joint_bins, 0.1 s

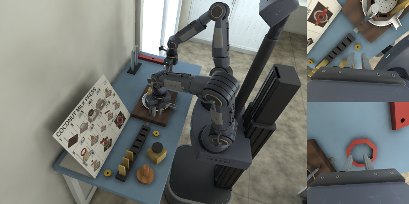R joints 24 17 2 115 -28 44 21, 368 -356 69, 0 0 -100, -39 -92 0, 34. L joints -8 17 17 113 -26 61 -17, 373 120 166, 0 -1 -100, -83 -56 0, 22. Torso joints 476. Base. Camera 302 865 1005, 9 -69 -72, -98 -19 7

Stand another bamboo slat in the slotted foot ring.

128 128 128 128 128 128 128 80 137 128 119 123 128 125 131 51 128 128 128 128
